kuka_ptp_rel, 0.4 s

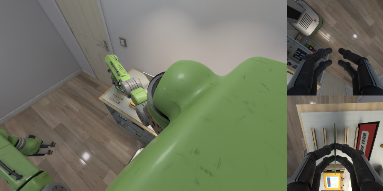R joints 22 32 44 18 39 -115 103, 611 -414 149, 1 0 -100, 5 -100 0, 0, tips 18 -6 146, 18 6 146, -18 6 146, -18 -6 146. L joints 0 -3 80 34 56 -143 -81, 543 199 208, 0 0 -100, 73 68 0, 15, tips 19 16 146, 18 -15 146, -18 -16 147, -18 16 147. Torso joints 826. Base. Head -54 54. Camera 78 -60 812, 34 -47 -81, -81 -58 0

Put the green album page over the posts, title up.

R: PTP_REL {A1 -2.50, A2 11.01, A3 -7.73, A4 -5.76, A5 -1.03, A6 -8.84, A7 -9.73}
L: PTP_REL {A1 0.01, A2 0.15, A3 0.49, A4 -0.42, A5 0.36, A6 -0.46, A7 0.34}
SET_torso({t1 -3.1})
